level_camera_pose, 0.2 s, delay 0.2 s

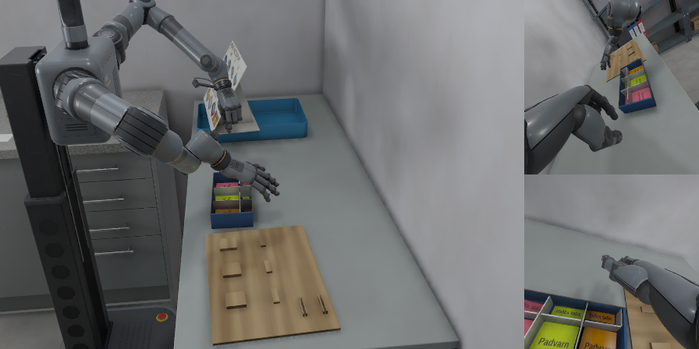R -69 799 1396, 4 94 34, 98 3 -20, 34, tips 70 89 82, 33 137 102, 6 143 112, -19 121 114. L -138 737 1737, 4 100 -7, -46 8 88, 10, tips 17 -28 124, 25 -65 125, 6 -44 75, -13 -40 67. Base. Camera 909, -1 47 88, 100 3 0
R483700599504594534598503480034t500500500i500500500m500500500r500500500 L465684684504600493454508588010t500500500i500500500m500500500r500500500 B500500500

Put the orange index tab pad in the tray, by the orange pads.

R482699599499594533598507482029t488514492i501506495m500510490r498523483 L465684684504600493454509588010m500500501r500499500
